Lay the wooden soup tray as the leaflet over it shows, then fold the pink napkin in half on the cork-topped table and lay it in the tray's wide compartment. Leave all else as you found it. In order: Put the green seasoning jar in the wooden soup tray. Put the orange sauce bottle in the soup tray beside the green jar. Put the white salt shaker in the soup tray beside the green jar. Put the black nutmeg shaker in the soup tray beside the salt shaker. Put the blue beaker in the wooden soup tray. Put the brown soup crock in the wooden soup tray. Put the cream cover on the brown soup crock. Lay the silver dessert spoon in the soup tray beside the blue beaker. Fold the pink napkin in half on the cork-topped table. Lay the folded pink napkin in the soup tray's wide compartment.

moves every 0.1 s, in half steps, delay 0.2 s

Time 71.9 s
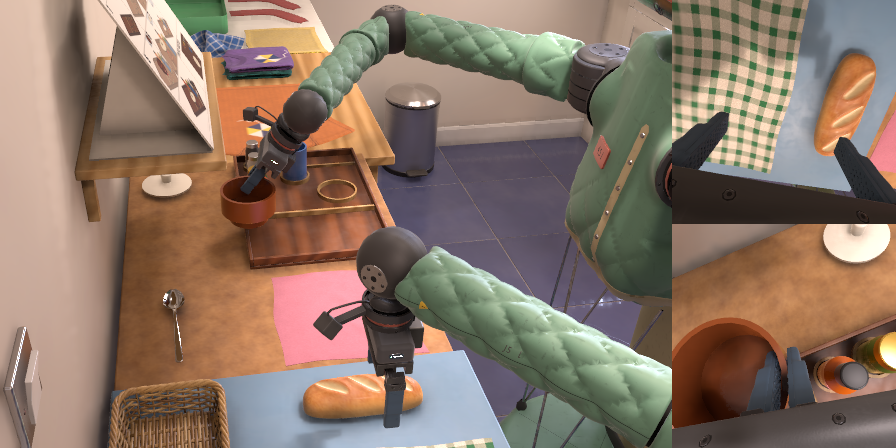C533 R462704596442582499497499600009e543656715 L521691438500600500486500599110e629651374

R576504568498492500500
R567506581500492500500
R560508588500492500500
R555508591498494500500
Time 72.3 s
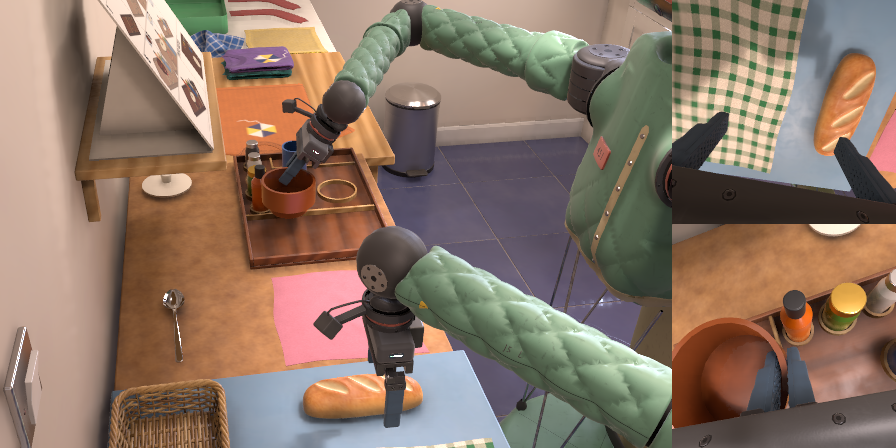C533 R479704608442582495491500600009e560656731 L521691439500600500486500599110e629651374

R551506590498494500500
R550504588500494500500e600492559
R549504581500494500500e594488548
R540508563498494500500
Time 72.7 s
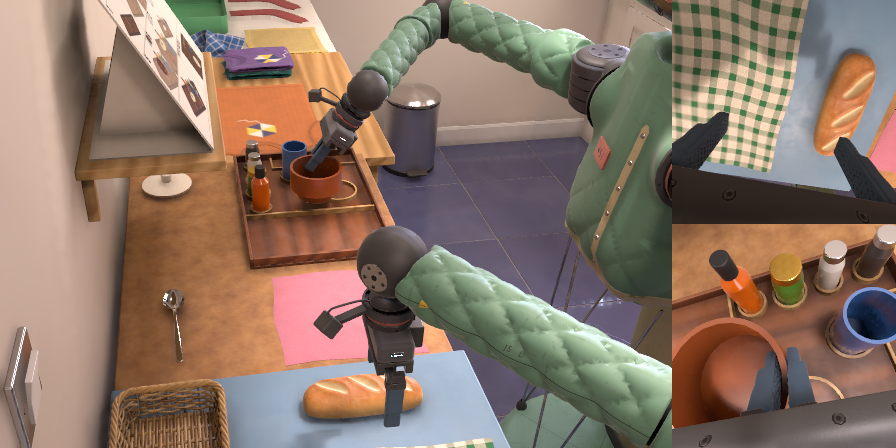C533 R491707628443582492485500599009e584655746 L521691439500600500486500599110e629651374

R531512549498494500500
R519516528
R509518514
R504510503
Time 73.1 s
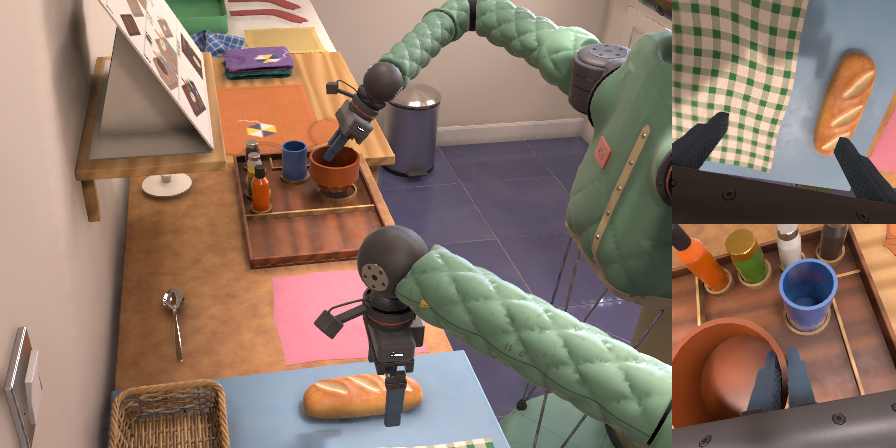C533 R499710641443582489481500598009e599654753 L521691439500600500486500599110e628651374

hold
hold
R504494501
hold
